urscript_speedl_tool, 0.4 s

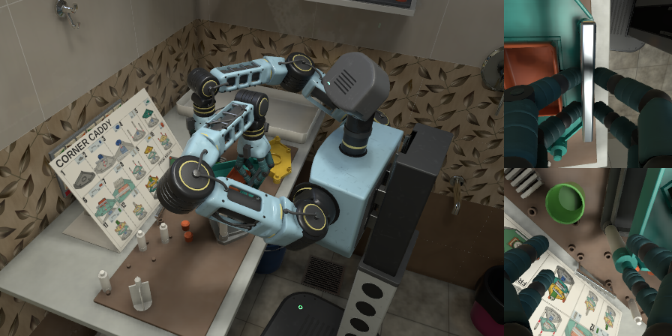R -108 721 971, 0 100 -1, 48 -1 -88, 67, tips 19 -42 131, 19 42 131, -19 42 131, -19 -42 131. L 38 719 862, 9 100 -3, 91 -10 -41, 6, tips 19 11 130, 19 -12 130, -19 -11 130, -19 11 130. Base. Camera 904, 3 63 78, 100 -4 0

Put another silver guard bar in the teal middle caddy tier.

speedl(in_tool([0.023, -0.029, -0.022, 0.01, 0.01, -0.52]), a=5) # right
rq_move(67) # right
set_thumb([0.000, -0.021, 0.000]) # right
set_index([0.000, 0.022, 0.000]) # right
set_middle([0.000, 0.023, 0.000]) # right
set_ring([0.000, -0.022, 0.000]) # right
speedl(in_tool([-0.002, 0.002, -0.015, 0.00, 0.00, 0.00]), a=5) # left
rq_move(211) # left
set_thumb([0.000, 0.036, 0.007]) # left
set_index([0.000, -0.047, 0.013]) # left
set_middle([0.000, -0.045, 0.011]) # left
set_ring([0.000, 0.046, 0.012]) # left
set_base([0.000, 0.000, 0.000])
